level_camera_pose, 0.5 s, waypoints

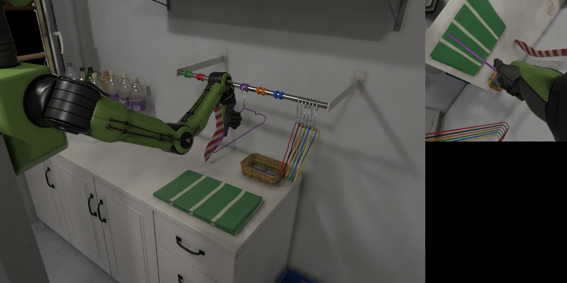R 132 522 1113, 76 62 -19, -38 67 64, 0, tips 54 100 78, 23 46 56, 5 45 53, -12 42 47. Base. Camera 1733, 1 46 89, 100 -2 0
R533631528576562481462567564000t500500500i500500500m500500500r500500500 B500500500

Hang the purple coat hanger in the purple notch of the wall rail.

R532629527576562480461568563000t508496501i500518542m500517547r500511545 B500500499
